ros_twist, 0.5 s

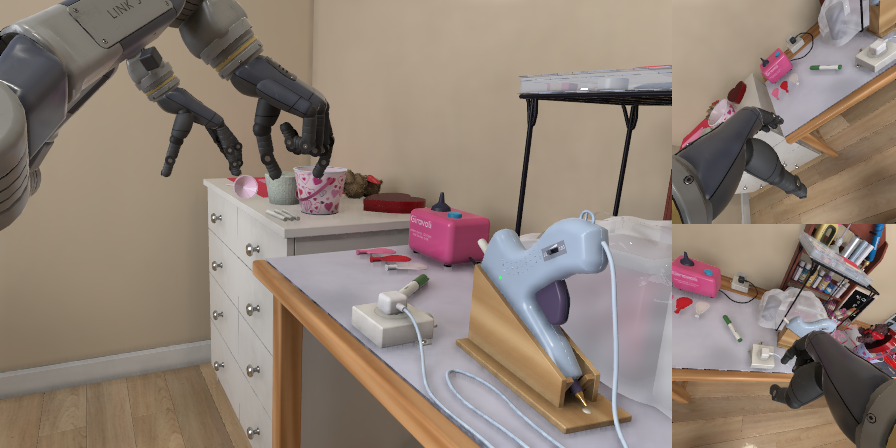R 577 -187 230, 12 16 -98, 91 -40 5, 23, tips 15 20 124, 16 73 125, 6 43 74, -10 40 65, -21 39 59. L 519 110 197, 0 0 -100, -100 0 0, 96, tips 15 12 123, 21 -106 124, 4 -106 125, -13 -107 122, -28 -104 102. Camera 346 -777 298, 43 88 -21, 90 -43 3

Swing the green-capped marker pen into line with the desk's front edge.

right_twist: {linear: {x: 0.215, y: 0.078, z: 0.014}, angular: {x: 0.22, y: -0.12, z: -0.49}}
right_gripper: {position: 0.025}
right_thumb: {thumb_x: 0.000, thumb_y: 0.004, thumb_z: 0.001}
right_index: {index_x: 0.000, index_y: 0.000, index_z: 0.000}
right_middle: {middle_x: 0.000, middle_y: 0.000, middle_z: 0.000}
right_ring: {ring_x: 0.000, ring_y: 0.000, ring_z: 0.000}
right_little: {little_x: 0.000, little_y: 0.000, little_z: 0.000}
left_twist: {linear: {x: 0.000, y: 0.000, z: 0.000}, angular: {x: 0.00, y: 0.00, z: 0.00}}
left_gripper: {position: 0.096}
left_thumb: {thumb_x: 0.000, thumb_y: 0.000, thumb_z: 0.000}
left_index: {index_x: 0.000, index_y: 0.000, index_z: 0.000}
left_middle: {middle_x: 0.000, middle_y: 0.000, middle_z: 0.000}
left_ring: {ring_x: 0.000, ring_y: 0.000, ring_z: 0.000}
left_little: {little_x: 0.000, little_y: 0.000, little_z: 0.000}
